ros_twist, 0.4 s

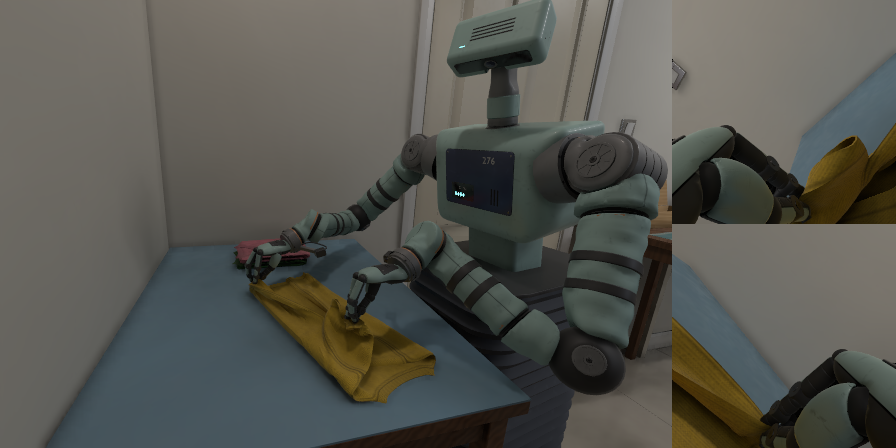R 569 -203 39, 47 9 -88, 86 16 48, 0, tips 11 31 105, 18 39 105, 3 41 104. L 457 85 74, 48 9 -87, -86 -17 -49, 0, tips 13 -32 105, 19 -43 106, 4 -39 104. Base. Camera 714 542 371, -41 -88 -25, -91 42 4

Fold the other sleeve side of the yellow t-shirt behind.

right_twist: {linear: {x: -0.014, y: -0.002, z: -0.014}, angular: {x: 0.03, y: -0.15, z: 0.00}}
right_gripper: {position: 0.000}
right_thumb: {thumb_x: 0.000, thumb_y: 0.000, thumb_z: 0.000}
right_index: {index_x: 0.000, index_y: 0.000, index_z: 0.000}
right_middle: {middle_x: 0.000, middle_y: 0.000, middle_z: 0.000}
left_twist: {linear: {x: -0.053, y: -0.009, z: -0.053}, angular: {x: 0.04, y: -0.14, z: 0.00}}
left_gripper: {position: 0.000}
left_thumb: {thumb_x: 0.000, thumb_y: 0.000, thumb_z: 0.000}
left_index: {index_x: 0.000, index_y: 0.000, index_z: 0.000}
left_middle: {middle_x: 0.000, middle_y: 0.000, middle_z: 0.000}
cmd_vel: {linear: {x: 0.000, y: 0.000}, angular: {z: 0.000}}
